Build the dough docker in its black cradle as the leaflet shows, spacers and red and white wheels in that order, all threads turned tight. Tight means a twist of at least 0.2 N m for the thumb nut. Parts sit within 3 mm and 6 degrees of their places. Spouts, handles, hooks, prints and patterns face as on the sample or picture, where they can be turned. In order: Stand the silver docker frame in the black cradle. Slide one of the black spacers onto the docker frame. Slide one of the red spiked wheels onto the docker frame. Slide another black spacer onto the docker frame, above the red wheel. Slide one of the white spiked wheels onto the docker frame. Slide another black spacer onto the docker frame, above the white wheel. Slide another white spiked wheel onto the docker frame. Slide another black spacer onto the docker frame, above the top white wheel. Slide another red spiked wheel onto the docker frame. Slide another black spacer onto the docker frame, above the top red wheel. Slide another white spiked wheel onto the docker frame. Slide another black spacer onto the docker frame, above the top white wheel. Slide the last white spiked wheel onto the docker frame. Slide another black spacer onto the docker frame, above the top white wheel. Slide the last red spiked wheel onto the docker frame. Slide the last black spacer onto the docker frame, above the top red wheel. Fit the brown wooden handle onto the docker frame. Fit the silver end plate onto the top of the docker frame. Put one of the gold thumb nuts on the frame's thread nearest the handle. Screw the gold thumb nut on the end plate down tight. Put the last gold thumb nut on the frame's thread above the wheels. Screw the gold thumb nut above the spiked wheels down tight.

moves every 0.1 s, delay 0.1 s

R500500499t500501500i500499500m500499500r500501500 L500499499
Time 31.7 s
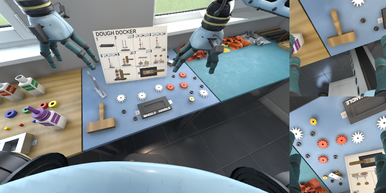C556 R545565328500600500400500505112t519434631i519566631m481566631r481434631e603522279 L441556322500600500600500495112t519566631i519434631m481434631r481566631e390518267

R502504497504500500500t500512500i500488500m500488500r500512500
R505510493510500499500
R509519489519500499500t500511499i500489499m500489499r500511499
R513528484527500498500t500511499i500490499m500490499r500510499
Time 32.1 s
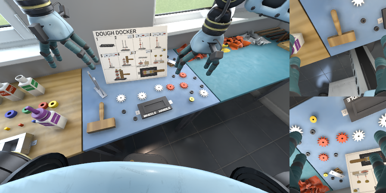C556 R546569327501599511400500505092t519446631i519554631m481554631r481446631e607523275 L441556322500600500600500495112t519566631i519434631m481434631r481566631e390518267

R513530482528500499500t500512500i500489500m500489500r500511500
R511526484525500499500t500513500i500488500m500488500r500512500 L501500498
R507518489516500499500t500513500i500488500m500488500r500512500
R503509494508499500500t500512500i500488500m500488500r500512500
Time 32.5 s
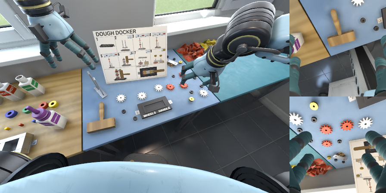C556 R550578323502592540400500505063t519462631i519541631m481541631r481459631e617530266 L441556322500600500600500495112t519566631i519434631m481434631r481566631e389518267

Rt500512500i500488500m500488500r500512500
R500500498501500500500t500505500i500488500m500488500r500512500
R500500499t500505500i500495500m500495500r500505500
Ri500495500m500495500r500505500
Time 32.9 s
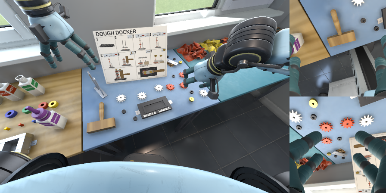C556 R551579322502590543400500505041t519472631i519529631m481529631r481471631e618530264 L441556322500600500600500495112t519566631i519434631m481434631r481566631e390518267

Rt500506499i500492498m500492498r500508498
Rt500501500i500498500m500498500r500502500 L501499500501500500500
Rt500512497i500482495m500482495r500518495 L502500503503502500500
Rt500499501i500501501m500501501r500499501 L505501509506505499500
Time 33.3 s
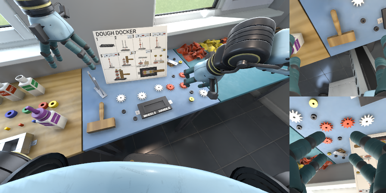C556 R551579323502590543400500505028t519478630i519522630m481522630r481478630e618530265 L441556322500600501600500494112t519566631i519434631m481434631r481566631e390518267

Rt500497501 L510503516511508498500
Ri500508502m500508502r500492502 L515503523516512498500
L520501530522517498500
L526498536527523498500e501501502
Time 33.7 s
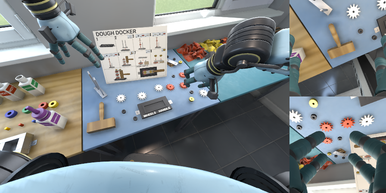C556 R551579323502590542400500505034t519475631i519525631m481525631r481475631e618530265 L446557330503598517598500481112t519566631i519434631m481434631r481566631e390518268

L532494541532527497500e500501502
L537490543536530497500e498504502
L539487543538532495500e495509502
L539484542540533494500e492515502
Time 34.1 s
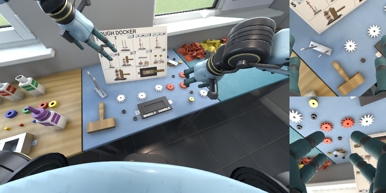C556 R551579323502590543400500505034t519475631i519525631m481525631r481475631e618530265 L458555346518584551586511451112t519566631i519434631m481434631r481566631e390519269

L539480537543534493500e490519501
L540475527546536494500e488522500
L542469514549538494500e488523499
L544465497552540495500e488524498
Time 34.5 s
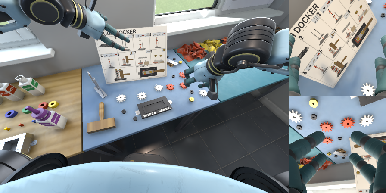C556 R551579323502590542400500505034t519475631i519525631m481525631r481475631e618530265 L472546358549549572562539432112t519566631i519434631m481434631r481566631e387525270

L544464478555541496500e488525497
L541462458558542495500
L537454441560542494500e491522497
L530452428559543495500e495517500
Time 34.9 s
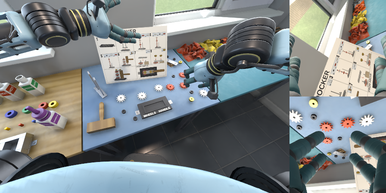C556 R551579323502591542400500505034t519475631i519525631m481525631r481475631e618530265 L488531347583500556534580450112t519566631i519434631m481434631r481566631e383533268

L524463418554545500500e497514503
L517485414549545509500e500509505
L511511415544543519500e502507507
L505532424541539528500e503503508
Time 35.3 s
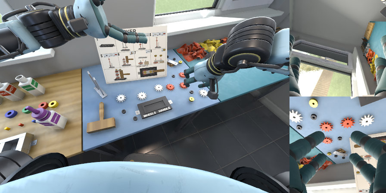C556 R551579323502591542400500505034t519475631i519525631m481525631r481475631e618530265 L496523318599489502511599494112t519566631i519434631m481434631r481566631e382537269

L498547440539533535500e505500510
L489555460537526539500e506499511
L479558481535519541500e506498510
L471554500532511542500e506501511
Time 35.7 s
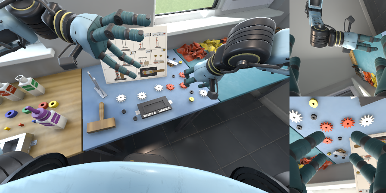C556 R551579323502591542400500505034t519475631i519525631m481525631r481475631e618530265 L493542301589538474474588540112t519566631i519434631m481434631r481566631e383537272

L465547516530504541500e505500509
L462537528529497538500e506500509
L460526535527493535500e505500508
L460515538525489531500e504500507
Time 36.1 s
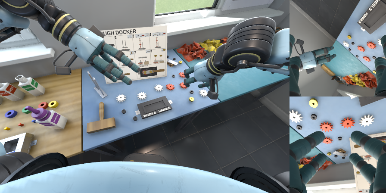C556 R551579323502590542400500505034t519475631i519525631m481525631r481475631e618530265 L480557309561579494442550564112t519566631i519434631m481434631r481566631e385538274

L462506537523487527500e504501507
L465499534520486522500e503500505
L470495529518486518500e503501505
L475492524515488514500e503499504
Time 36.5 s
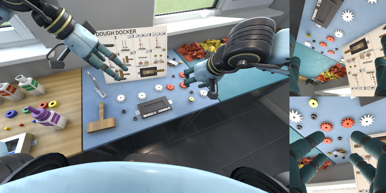C556 R551579323502590542400500505034t519475631i519525631m481525631r481475631e618530265 L467558321535591522423515562112t519566631i519434631m481434631r481566631e386538276

L480493518511490510500e502500503
L486494512508493507500e500502502
L492496506
hold
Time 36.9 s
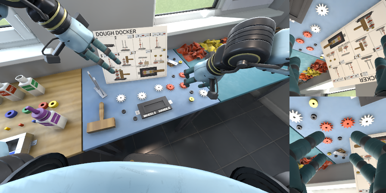C556 R551579323502590543400500505034t519475631i519525631m481525631r481475631e618530265 L461557327524591535416501555112t519566631i519434631m481434631r481566631e386538276

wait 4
L500499498
hold
L500499498
hold
hold
R500505499500489500500 L493507504497501502500t500488500i500512500m500512500r500488500
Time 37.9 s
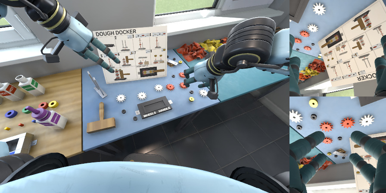C556 R551579323502590542400500505034t519475631i519525631m481525631r481475631e618530265 L461556327523591535416500555112t519566631i519434631m481434631r481566631e386538276

R501512499500476500500 L485516510493503505500
R502522499499459500500 L475527519487505509500t500489500i500511500m500511500r500489500
R503529499499447500500e517527476 L467536525483507512500t500499500i500503500m500503500r500497500
R503533499500440500500e514525478 L462541529482508515500t500490501i500514502m500514502r500486502
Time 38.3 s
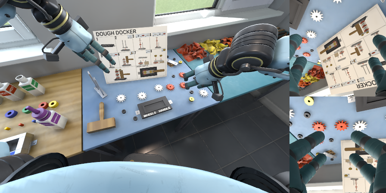C556 R551584323489591540404500473034t519475631i519525631m481525631r481475631e623538259 L455563331518595525419500558091t519554631i519446631m481446631r481554631e387541279

R502534500501437501500 L460544530481508516500t500496500i500504500m500504500r500496500
R501535500501435501500 L459545530482508517500i500502499m500502499r500498499
R501534501501437501500 L460544529482508517500t500496500i500507500m500507500r500493500
R501528501501446501500 L465538524486507515500t500480499i500530497m500530497r500470497
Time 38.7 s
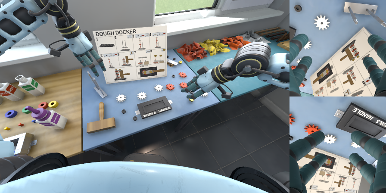C556 R551596322464591520449499414034t519475631i519525631m481526631r481475631e624544258 L440578341502600500425501566081t519549632i519451632m481451632r481549632e392544286

R500521501501458500500 L473529518489505512500t500494500i500509500m500509500r500490500
R500512499501475500500 L484517509494503508500t500507499i500491499m500491499r500509499
R500505498501488500500
Li500487499m500487499r500513499
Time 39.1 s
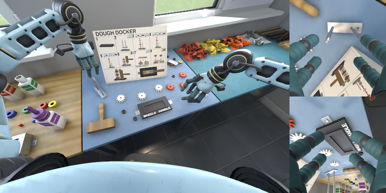C556 R551603322458591502493499400034t519475631i519525631m481526631r481475631e622545262 L431587347489599487429501570068t519544631i519460632m481460632r481540632e396545290

hold
hold
hold
hold
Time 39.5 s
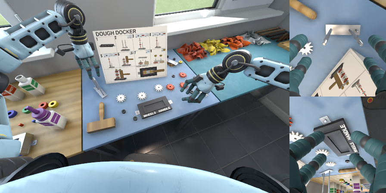C556 R551604322458591502495500400034t519475631i519525631m481526631r481475631e622545262 L431588347488599488429500570081t519549631i519451631m481451631r481549631e396545290

L499499500
hold
hold
L500500500
